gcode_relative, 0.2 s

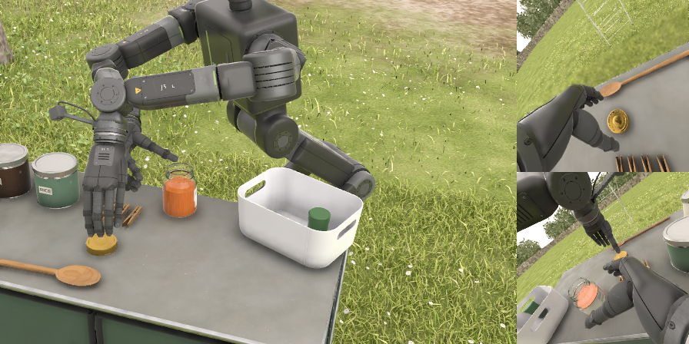R 440 333 84, -44 84 -33, 89 46 0, 96, tips 15 -12 123, 21 106 124, 4 106 125, -13 107 122, -28 104 102. L 598 445 74, -1 -1 -100, -49 -87 1, 89, tips 15 5 125, 21 -99 125, 4 -99 125, -12 -99 121, -27 -97 106. Camera 863 1426 732, -46 -74 -49, -86 50 6

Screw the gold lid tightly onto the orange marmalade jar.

T2 G91 G1 X3.1 Y1.9 Z-14.9 A-0.2 B-0.3 C3.3 S88.8
